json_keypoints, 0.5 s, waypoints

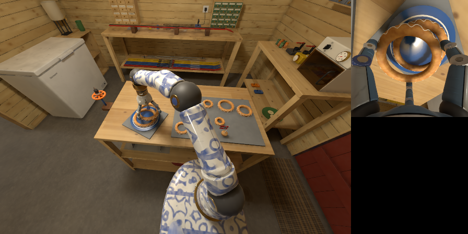R 491 386 945, 0 -1 -100, 0 100 -1, 138, tips 0 -79 148, 66 37 147, -66 37 146. Base. Head 6 53. Camera 14 159 1528, 60 6 -80, 10 -100 0
{"arm": {"points": [491.1, 387.3, 1064.8, 490.9, 307.2, 945.5, 491.3, 465.2, 944.1], "thumb": [0.0, -79.3, 147.6], "index": [66.1, 37.4, 146.6], "middle": [-66.1, 37.2, 146.4]}, "base": [0.0, 0.0, 0.000], "head": [0.097, 0.921]}

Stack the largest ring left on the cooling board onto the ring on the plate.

{"arm": {"points": [476.2, 413.1, 1054.3, 476.0, 341.0, 934.6, 476.2, 484.1, 934.0], "thumb": [0.0, -73.4, 149.1], "index": [54.3, 33.1, 149.6], "middle": [-54.8, 32.9, 148.5]}, "base": [0.0, 0.1, 0.000], "head": [0.096, 0.921]}
